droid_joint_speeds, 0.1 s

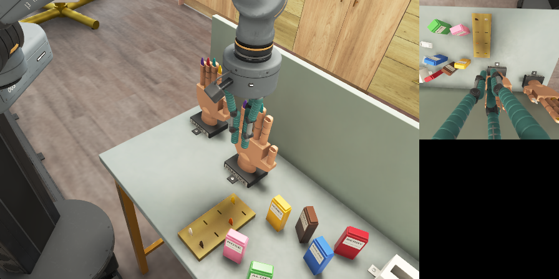R joints 30 -35 47 69 -22 74 -106, 660 -48 210, 2 -3 -100, -100 -3 -2, 13. Torso joints 829. Base. Camera 625 -529 682, -5 70 -71, 99 11 4

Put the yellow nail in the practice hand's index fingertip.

[0.19, -0.08, 0.33, 0.15, 0.19, -0.62, -0.50, 0.90, -0.001, 0.000, 0.000, 0.00]
